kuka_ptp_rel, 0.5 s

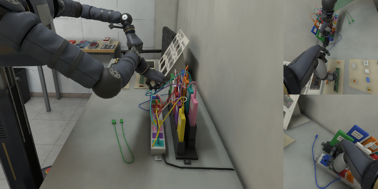R joints 52 3 -81 82 12 -73 85, 549 121 817, 9 18 -98, 100 -1 9, 0, tips 17 38 107, 20 53 109, 7 46 63, -10 43 56, -22 42 51. L joints 33 81 -44 103 110 -58 -56, 445 363 913, 0 0 -100, -43 91 0, 44, tips 15 -6 120, 15 -87 121, 6 -44 74, -10 -40 66, -22 -39 60. Torso joints 705. Base. Camera 382 -842 1265, 9 90 -44, 100 -9 1

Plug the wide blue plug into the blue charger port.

R: PTP_REL {A1 3.37, A2 2.90, A3 -2.97, A4 9.27, A5 -1.52, A6 -1.57, A7 -7.11}
L: PTP_REL {A1 0.93, A2 -7.70, A3 0.59, A4 -4.68, A5 6.11, A6 -3.73, A7 3.59}
L: GRIP(18.2)
L: SET_thumb({thumb_x 1.7, thumb_y -15.1, thumb_z -11.8})
L: SET_index({index_x 2.4, index_y 14.8, index_z -8.7})
